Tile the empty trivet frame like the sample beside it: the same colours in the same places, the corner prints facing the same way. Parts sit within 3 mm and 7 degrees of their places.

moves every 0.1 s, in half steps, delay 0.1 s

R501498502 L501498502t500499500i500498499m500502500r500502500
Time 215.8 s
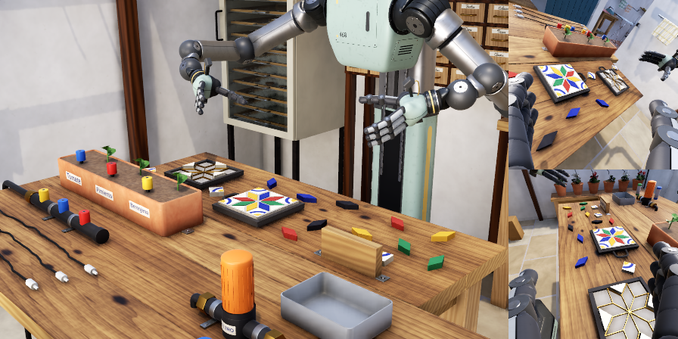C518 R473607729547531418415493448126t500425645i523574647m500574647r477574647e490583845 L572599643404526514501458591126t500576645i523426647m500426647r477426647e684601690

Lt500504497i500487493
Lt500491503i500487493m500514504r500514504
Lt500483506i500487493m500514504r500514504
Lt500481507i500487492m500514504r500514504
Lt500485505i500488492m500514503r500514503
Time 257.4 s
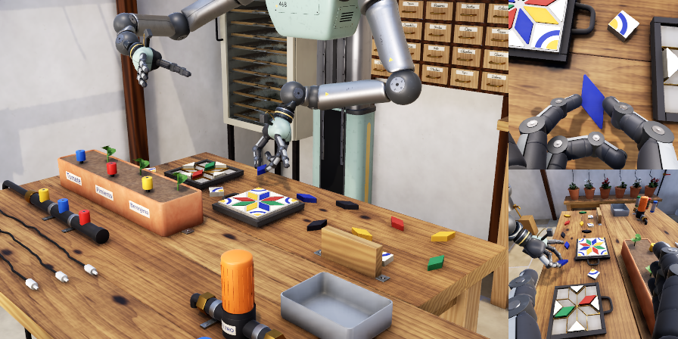C518 R432582719560531426424493435126t500425645i523574647m500574647r477574647e431558836 L502644692456581461433500575022t500520645i523397628m500480648r477522598e608589688

L462490522503536501500
L461494520501536502500e522516547
L461496520501536502500e507520544
L462496517503536501500e492522542
L462498517503536501500e478524536
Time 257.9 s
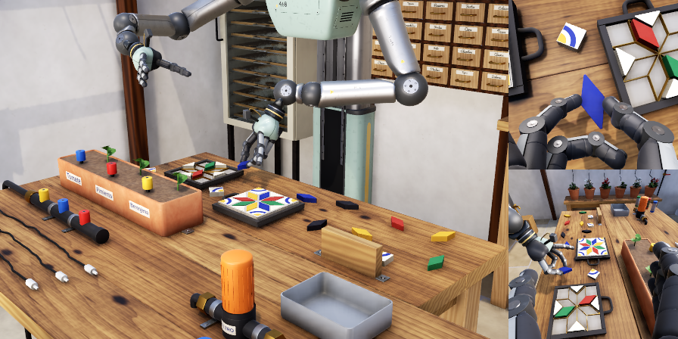C518 R432582719560531426424493435126t500425645i523574647m500574647r477574647e431558836 L489642697445581479465500594022t500520645i523397628m500480648r477522598e612594699

L462498517500536500500
L462498517500536500500
L460496518503536501500
L460498518503536501500
L459498516500536500500
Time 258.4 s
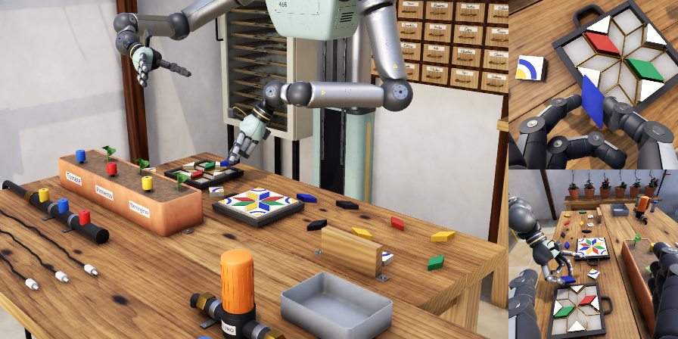C518 R432582719560531426424493435126t500425645i523574647m500574647r477574647e431558836 L477642702441581499498500600022t500520645i523397628m500480648r477522598e600598702

L459498516500536500500
L459498516500536500500
L461498515500536500500e432486463
L461500515502536499500e433480456
L460500514502536499500e430480464
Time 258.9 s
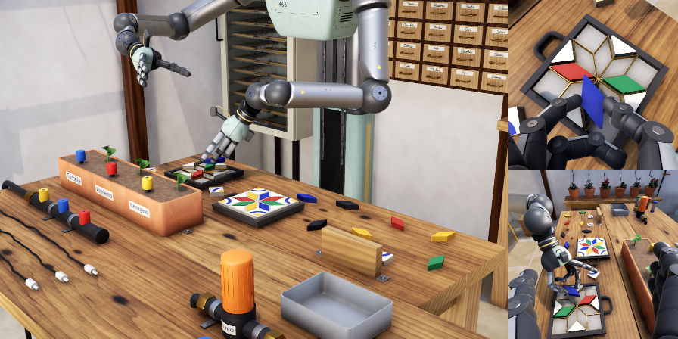C518 R432582719560531426424493435126t500425645i523574647m500574647r477574647e431558836 L465642707444581519532500595022t500520645i523397628m500480648r477522598e583596694

L458500515500536500500
L458500515500536500500
L459500516502534499500
L461502515503532501500
L463504515501532502500
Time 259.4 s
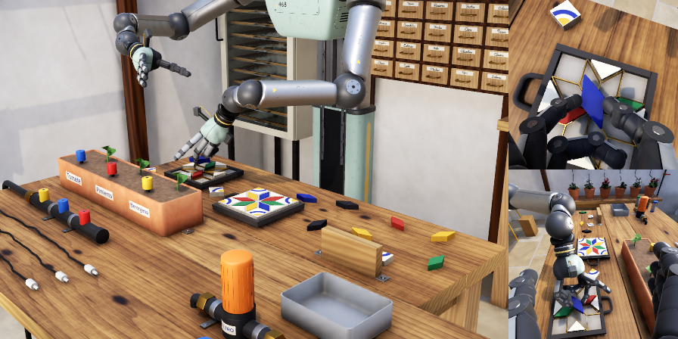C518 R432582719560531426424493435126t500425645i523574647m500574647r477574647e431558836 L454643711453581535558499581022t500520645i523397628m500480648r477522598e563590690

L470508511500528500500
L481512507500518500500
L493512504500508500500
hold
hold
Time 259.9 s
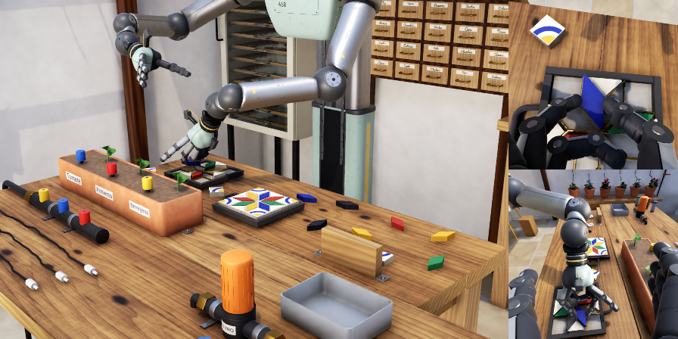C518 R432582719560531426424493435126t500425645i523574647m500574647r477574647e431558836 L449646713459581542570499571022t500520645i523397628m500480648r477522598e553586689

hold
L502500499
hold
hold
hold
L504504500
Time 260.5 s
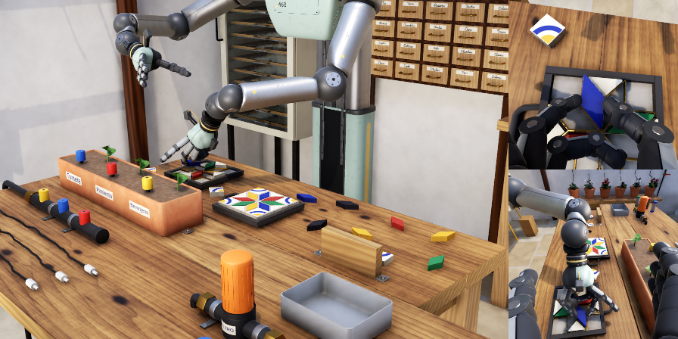C518 R432582719560531426424493435126t500425645i523574647m500574647r477574647e431558836 L449646713458581542570499572022t500520645i523397628m500480648r477522598e553586689

L506512499500498500500
L506516499
L504514500498498501500
L504512500
L504508500
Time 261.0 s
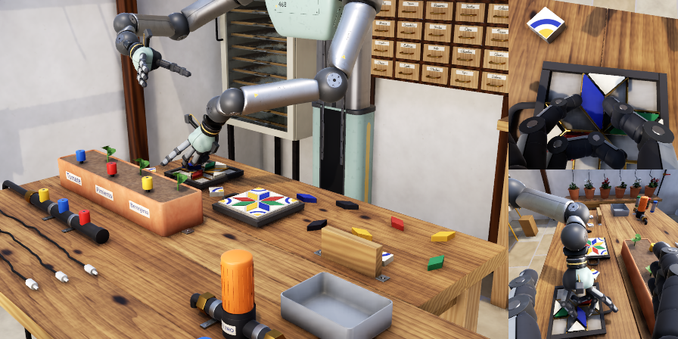C518 R432582719560531426424493435126t500425645i523574647m500574647r477574647e431558836 L450650713458581540569500573022t500520645i523397628m500480648r477522598e555587690

L502504499
L502502499
hold
hold
L503498501
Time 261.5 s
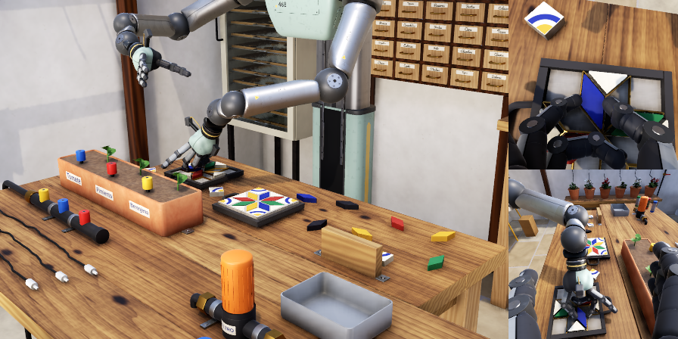C518 R432582719560531426424493435126t500425645i523574647m500574647r477574647e431558836 L450651713458581540569500573022t500520645i523397628m500480648r477522598e555587690

hold
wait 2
Lt500513500m500492500
Lt500512499
Lt500512499
hold
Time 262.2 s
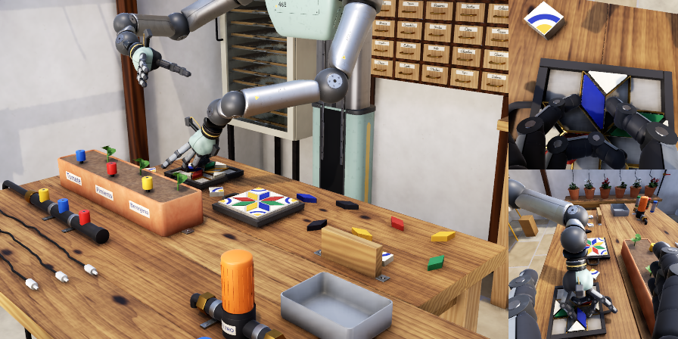C518 R432582719560531426424493435126t500425645i523574647m500574647r477574647e431558836 L450651713458581540569500573036t500528645i523397628m500474648r477522598e555587690

Lt500500501m500500499
Lt500497501
hold
hold
hold
